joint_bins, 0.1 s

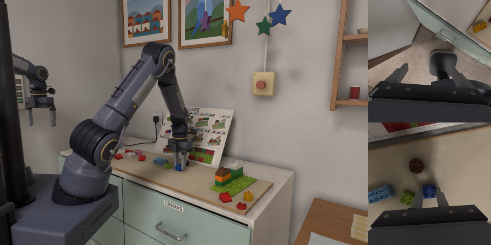R joints 14 32 -9 100 -20 43 22, 446 -365 29, 0 0 -100, -49 -87 0, 31. L joints -18 2 -15 111 -21 69 11, 358 260 212, 0 0 -100, 0 -100 0, 110. Torso joints 537. Base. Camera -544 -595 400, 96 21 -17, 21 -98 0

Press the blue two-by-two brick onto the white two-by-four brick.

128 128 128 128 128 128 128 1 128 128 128 128 128 128 128 255 128 128 128 128
